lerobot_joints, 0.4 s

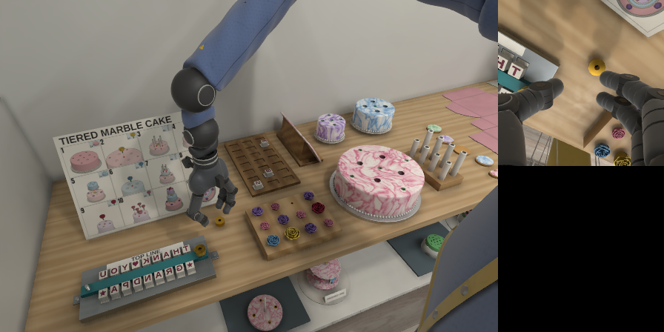R joints 100 29 -126 112 -57 -3 -94, 663 -129 935, 0 1 -100, -11 -99 -1, 44, tips 0 -34 176, 15 33 178, -15 32 178. Torso joints 850. Camera 243 271 1563, 46 -62 -64, -82 -57 -3
{"j1.pos": 100.4, "j2.pos": 28.7, "j3.pos": -126.5, "j4.pos": 112.3, "j5.pos": -57.3, "j6.pos": -3.0, "j7.pos": -93.8, "grip.pos": 29, "thumb_x.pos": 0.0, "thumb_y.pos": -34.2, "thumb_z.pos": 176.3, "index_x.pos": 15.2, "index_y.pos": 33.0, "index_z.pos": 177.8, "middle_x.pos": -15.2, "middle_y.pos": 32.2, "middle_z.pos": 177.9, "t1.pos": 850.4}

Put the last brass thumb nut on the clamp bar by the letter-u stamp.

{"j1.pos": 96.3, "j2.pos": 32.2, "j3.pos": -123.1, "j4.pos": 110.3, "j5.pos": -60.4, "j6.pos": -5.1, "j7.pos": -107.2, "grip.pos": 29, "thumb_x.pos": 0.0, "thumb_y.pos": -34.7, "thumb_z.pos": 176.5, "index_x.pos": 15.2, "index_y.pos": 33.1, "index_z.pos": 177.7, "middle_x.pos": -15.2, "middle_y.pos": 32.3, "middle_z.pos": 177.9, "t1.pos": 853.4}
